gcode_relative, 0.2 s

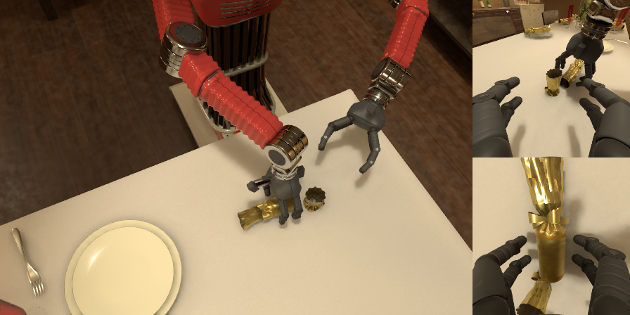R 759 -215 790, 17 -2 -98, -98 7 -17, 74, tips 18 -47 147, 18 43 146, -18 43 146, -18 -43 146. L 741 -40 887, 48 -78 -41, -85 -52 0, 100, tips 18 58 146, 18 -58 146, -18 -58 146, -18 58 147. Camera 1039 -497 1748, -42 22 -88, 42 91 2

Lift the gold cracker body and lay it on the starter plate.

T1 G91 G1 X0.0 Y0.1 Z-2.4 A0.0 B0.0 C0.0 S66.8
T1 M100 (thumb) 0.0 1.0 0.0
T1 M100 (index) 0.0 -2.9 0.0
T1 M100 (middle) 0.0 -2.9 0.0
T1 M100 (ring) 0.0 2.9 0.0
T2 G91 G1 X0.0 Y0.0 Z0.0 A0.0 B0.0 C0.0 S100.0
